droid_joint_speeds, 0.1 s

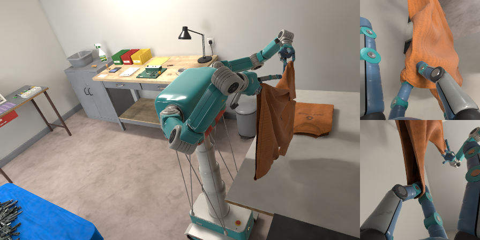R joints 89 65 -28 72 126 -91 -58, 481 -242 1526, 20 83 -51, -37 55 75, 0, tips 0 -2 123, 75 0 122, 0 4 127, -75 0 122. L joints 43 65 -1 97 -56 78 -115, 461 280 1362, 23 -90 -36, -93 -31 19, 0, tips 0 2 125, 81 0 120, 0 -11 126, -81 0 120. Torso joints 593. Base. Camera 760 -1074 2000, -54 65 -54, 84 50 -23

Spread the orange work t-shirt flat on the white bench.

[-0.13, 0.11, -0.02, 0.05, 0.05, 0.10, 0.44, 1.00, 0.000, 0.000, 0.000, 0.000, 0.000, 0.000, 0.000, 0.000, 0.000, 0.000, 0.000, 0.000, 0.48, 0.09, -0.21, -0.28, -0.11, 0.18, 0.12, 1.00, 0.000, 0.000, 0.000, 0.000, 0.000, 0.000, 0.000, 0.000, 0.000, 0.000, 0.000, 0.000, 0.000, 0.000, 0.000, 0.00]
